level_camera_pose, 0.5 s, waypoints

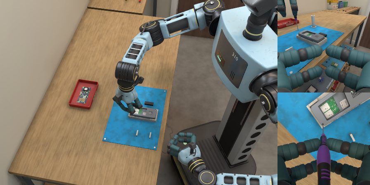R -47 1048 739, -1 100 -3, 73 -1 -69, 3, tips 18 -10 107, 19 9 107, -19 5 109, -19 -4 109. L 148 1059 615, -42 12 90, 91 0 42, 3, tips 19 10 109, 19 -10 109, -19 -10 109, -19 10 109. Base. Camera 1135, 0 79 62, 100 0 0
R488762435499600497573499431003t500500500i500500500m500500500r500500500 L537765404458512590591500542003t500500500i500500500m500500500r500500500 B500500500

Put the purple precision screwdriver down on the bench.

R489757442500600497592499461000t499510493i509485486m500482484r500518483 Lt500500499r500499500
